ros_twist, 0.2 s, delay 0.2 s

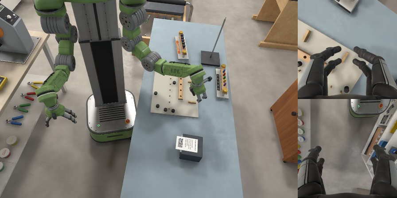R 423 -263 62, 0 0 -100, 0 100 0, 126, tips 18 -74 147, 18 74 147, -18 74 147, -18 -74 147. L 395 552 90, -6 30 -95, 98 22 1, 30, tips 18 22 147, 18 -23 147, -18 -23 147, -18 23 147. Base. Camera 1095 56 1143, -56 15 -82, 19 98 5

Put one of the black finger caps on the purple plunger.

right_twist: {linear: {x: 0.000, y: 0.000, z: 0.000}, angular: {x: 0.00, y: 0.00, z: 0.00}}
right_gripper: {position: 0.126}
right_thumb: {thumb_x: 0.000, thumb_y: 0.000, thumb_z: 0.000}
right_index: {index_x: 0.000, index_y: 0.000, index_z: 0.000}
right_middle: {middle_x: 0.000, middle_y: 0.000, middle_z: 0.000}
right_ring: {ring_x: 0.000, ring_y: 0.000, ring_z: 0.000}
left_twist: {linear: {x: -0.001, y: -0.008, z: 0.000}, angular: {x: -0.01, y: -0.01, z: 0.07}}
left_gripper: {position: 0.029}
left_thumb: {thumb_x: 0.000, thumb_y: 0.000, thumb_z: 0.000}
left_index: {index_x: 0.000, index_y: 0.000, index_z: 0.000}
left_middle: {middle_x: 0.000, middle_y: 0.000, middle_z: 0.000}
left_ring: {ring_x: 0.000, ring_y: 0.000, ring_z: 0.000}
cmd_vel: {linear: {x: 0.000, y: 0.000}, angular: {z: 0.00}}
